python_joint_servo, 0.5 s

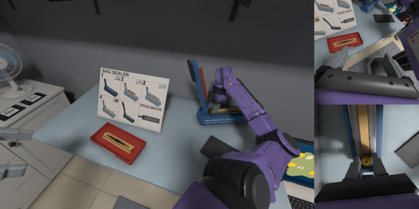R joints -44 63 -115 91 18 138 47, 285 -679 940, 0 -1 -100, -83 56 0, 33. L joints 116 48 82 98 129 83 -82, 449 47 1167, -22 -75 -62, -97 26 3, 94. Torso joints 723. Base. Camera 110 -60 1452, 54 -53 -65, -71 -71 0
right.servo_j([-0.761, 1.101, -2.002, 1.582, 0.307, 2.400, 0.823])
right.gripper.move(0.033)
left.servo_j([2.024, 0.836, 1.438, 1.719, 2.246, 1.447, -1.422])
left.gripper.move(0.094)
torso.move(0.723)
base.move(0.000, 0.000, 0.000)

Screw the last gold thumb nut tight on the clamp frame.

right.servo_j([-0.879, 1.137, -1.953, 1.569, 0.444, 2.299, 0.178])
